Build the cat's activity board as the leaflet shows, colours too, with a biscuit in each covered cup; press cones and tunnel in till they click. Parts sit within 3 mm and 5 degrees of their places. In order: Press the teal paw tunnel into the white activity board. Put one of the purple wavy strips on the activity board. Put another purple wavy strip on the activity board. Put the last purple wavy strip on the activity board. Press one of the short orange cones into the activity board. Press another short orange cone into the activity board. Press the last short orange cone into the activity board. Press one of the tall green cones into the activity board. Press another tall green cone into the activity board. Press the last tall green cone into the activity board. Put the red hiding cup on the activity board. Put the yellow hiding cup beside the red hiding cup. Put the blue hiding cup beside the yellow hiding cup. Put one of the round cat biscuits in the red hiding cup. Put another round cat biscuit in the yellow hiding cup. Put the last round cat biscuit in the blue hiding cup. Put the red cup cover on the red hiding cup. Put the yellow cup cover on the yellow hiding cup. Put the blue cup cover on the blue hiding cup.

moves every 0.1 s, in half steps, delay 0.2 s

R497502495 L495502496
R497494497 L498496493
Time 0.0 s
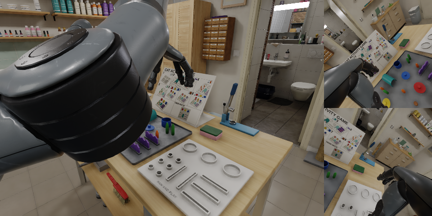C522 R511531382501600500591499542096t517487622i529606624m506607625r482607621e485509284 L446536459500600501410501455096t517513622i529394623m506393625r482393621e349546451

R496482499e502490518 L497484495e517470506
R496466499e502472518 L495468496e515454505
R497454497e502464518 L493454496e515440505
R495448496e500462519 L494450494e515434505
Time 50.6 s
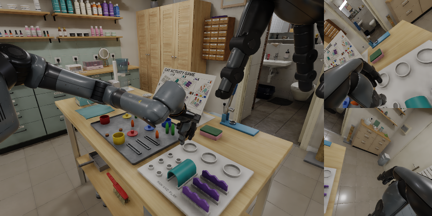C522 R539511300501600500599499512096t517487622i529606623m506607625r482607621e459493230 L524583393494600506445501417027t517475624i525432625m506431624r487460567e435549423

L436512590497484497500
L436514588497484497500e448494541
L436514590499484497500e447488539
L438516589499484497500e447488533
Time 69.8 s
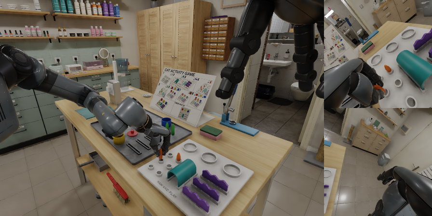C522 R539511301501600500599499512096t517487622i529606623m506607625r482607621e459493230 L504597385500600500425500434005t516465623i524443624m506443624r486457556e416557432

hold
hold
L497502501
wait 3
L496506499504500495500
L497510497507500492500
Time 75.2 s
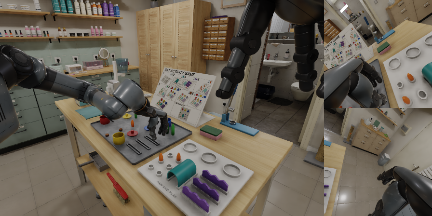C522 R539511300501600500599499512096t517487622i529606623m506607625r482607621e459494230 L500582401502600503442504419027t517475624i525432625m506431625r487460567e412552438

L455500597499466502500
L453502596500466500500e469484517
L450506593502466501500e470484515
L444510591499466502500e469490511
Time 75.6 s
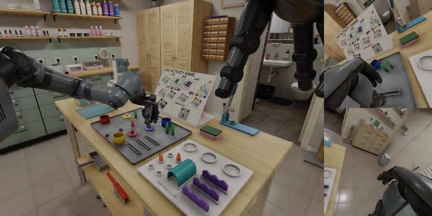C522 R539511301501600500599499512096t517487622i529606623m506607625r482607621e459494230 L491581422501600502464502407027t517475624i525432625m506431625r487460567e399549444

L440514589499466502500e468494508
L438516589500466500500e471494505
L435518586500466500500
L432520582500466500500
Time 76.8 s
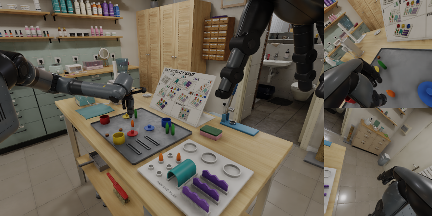C522 R539511301501600500599499512096t517487622i529606623m506607625r482607621e459494230 L462591463500600500520500402027t517475624i525432625m506431625r487460567e371545446

hold
hold
L494502498
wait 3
L496508499500504500500
L498514499500508500500
L499522502501514498500e521496505
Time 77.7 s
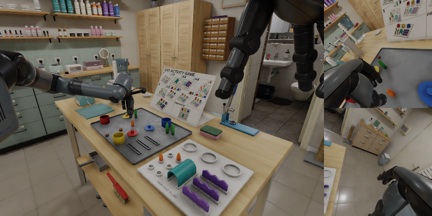C522 R539511300501600500599499512096t517487622i529606623m506607625r482607621e459494230 L463591463500600500519500402027t517475624i525432625m506431625r487460567e371545446

L501528504501520498500
L499536504500518500500
L496544501500514500500
L496540499
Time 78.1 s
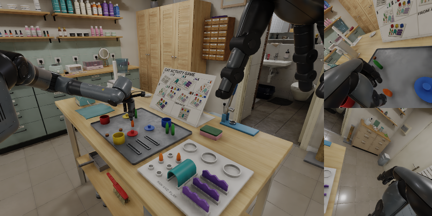C522 R539511300501600500599499512096t517487622i529606623m506607625r482607621e459494230 L464596463500600500508500400027t517475624i525432625m506431625r487460567e369543446

L494532498
L496516499
hold
hold
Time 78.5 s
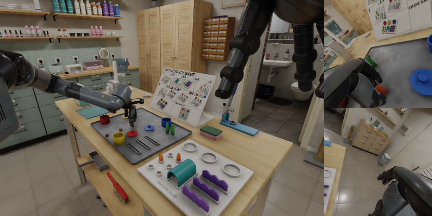C522 R539511301501600500599499512096t517487622i529606623m506607625r482607621e459494230 L464604463499600500503500400027t517475624i525432625m506431625r487460567e369545446

Lt500496500i500503500m500504500
Lt500494500i500505500m500506500
Lt500494500i500505500
Lt500495500i499505500m500506500
Lt500495500i499505500m500506500
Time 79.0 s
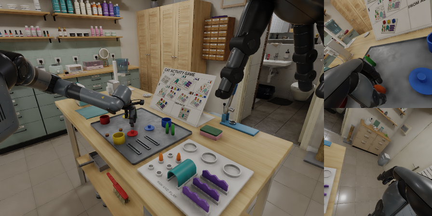C522 R539511301501600500599499512096t517487622i529606623m506607625r482607621e459494230 L464604463500600500503500400019t517471624i525435625m506436625r487460567e369545446

Lt500495500i499505500m500506500
Lt500495500i499506500m500506500
Lt500499499i500502499m500502499
Lt502483494i499509497m500508496r500500499
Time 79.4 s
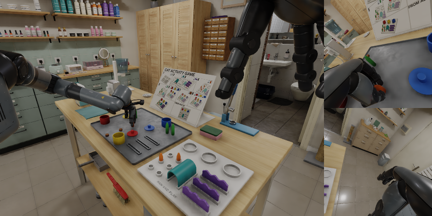C522 R539511300501600500599499512096t517487622i529606623m506607625r482607621e459494230 L464604463500600500503500400010t517467624i525440625m506442625r487460567e369545446

Lt504468485i499516493m500514491r500500497
Lt506458476i498521490m500519488
L498492493500504500500t506460478i498522490r500500497
L505482485500508500500m500519489r500500497
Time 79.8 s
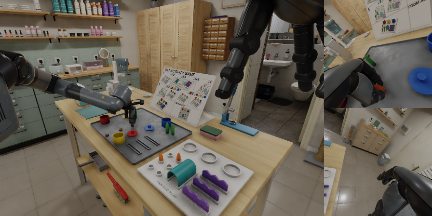C522 R539511301501600500599499512096t517487622i529606623m506607625r482607621e459494230 L464604463500600500503500400005t516464623i525441625m506444624r487460565e369545446

L517478470498512499500t507465481i498521490m500519489r500500497
L527478452498516499500t506471487i499518493m500516492r500500497
L537476434500522500500t506473488i499517493m500515492r500500497e562512504
L543476422500526500500e571514503
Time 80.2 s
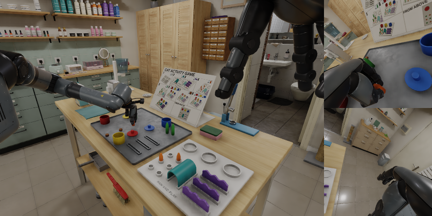C522 R539511301501600500599499512096t517487622i529606623m506607625r482607621e459494230 L467600459500600500496500400004t516463623i525441625m506443625r487460561e371545446

L545478416501528498500r500499497
L546480414501528498500
L545480412498530499500
L541482410498528499500r500499499
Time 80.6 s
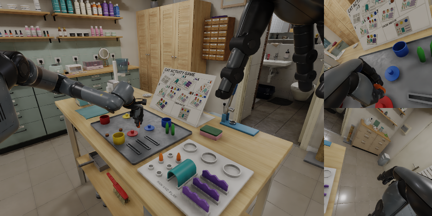C522 R539511300501600500599499512096t517487622i529606623m506607625r482607621e459494230 L478595441500600501476501403005t516464623i525441625m506443625r487459558e381547446

L537484411498528499500e580524481
L535486408498528499500e581520479
L535488408498528499500t505471487i499518493r500499500
L533490408498528499500
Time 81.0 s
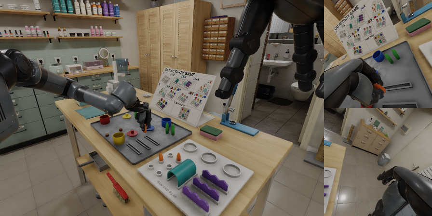C522 R539511301501600500599499512096t517487622i529606623m506607625r482607621e459493230 L487591421500600500455500411005t516464623i525441625m506443625r487458557e394551443

L530492405500528500500t506469485i498519491m500516491
L526494403500528500500
L524496405498528499500e572512463
L522500404498528499500t506467484i498520492m500517491e570508462
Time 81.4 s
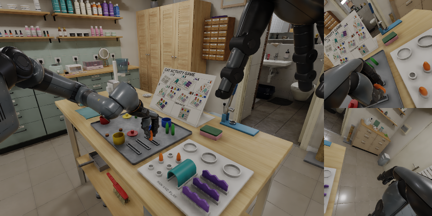C522 R539511301501600500599499512096t517487622i529606623m506607625r482607621e459493230 L495589400500600501437500422005t516464623i525441625m506444624r486457557e407556437

L521504401498530499500t506465482i498521491m500518490e567512457
L517512406498528499500t507464481i498522490m500519489e560514455
L513524424499524497500t507462479i498523489e545510460
L507536443498520499500e531508470
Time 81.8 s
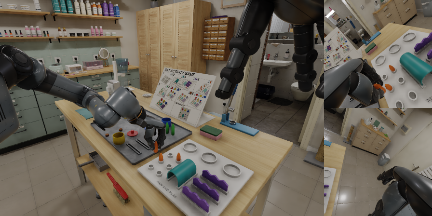C522 R539511300501600500599499512096t517487622i529606623m506607625r482607621e459494230 L501589379500600500422500438005t516463623i525441625m506444624r486457557e418559430

L501536471498512499500
L497532490
L496518501
hold
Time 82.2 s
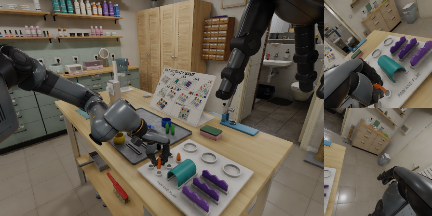C522 R539511300501600500599499512096t517487622i529606623m506607625r482607621e459494230 L503596368500600500415500448004t516463623i525441625m506444624r486457557e420561427

hold
hold
L496506499501500496500
L494508498503500492500
